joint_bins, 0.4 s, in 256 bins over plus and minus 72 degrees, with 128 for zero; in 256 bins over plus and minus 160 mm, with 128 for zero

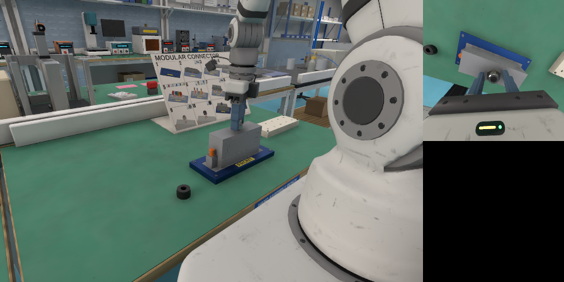R joints 26 24 126 -1 29 -53, 431 -185 122, 0 -1 -100, 45 -89 1, 41. Torso joints 529. Base. Camera 26 275 346, 67 -61 -42, -66 -75 4

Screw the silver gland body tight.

128 128 128 127 128 47 96 128 128 128 128
